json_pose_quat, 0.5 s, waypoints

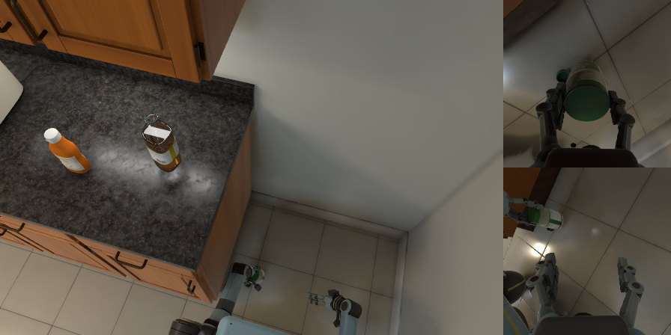R 493 -184 232, 27 50 -82, 51 -80 -32, 94. L 519 140 114, 20 -20 -96, 78 -56 28, 69. Camera 122 27 2039, 45 13 -88, 28 -96 0
{"right": {"position": [0.493, -0.184, 0.232], "rotation": [0.223, -0.927, -0.227, -0.198], "gripper": 0.094}, "left": {"position": [0.519, 0.140, 0.114], "rotation": [0.139, 0.882, 0.448, 0.045], "gripper": 0.069}}

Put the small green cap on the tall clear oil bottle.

{"left": {"position": [0.515, 0.142, 0.116], "rotation": [0.137, 0.881, 0.450, 0.046], "gripper": 0.058}}
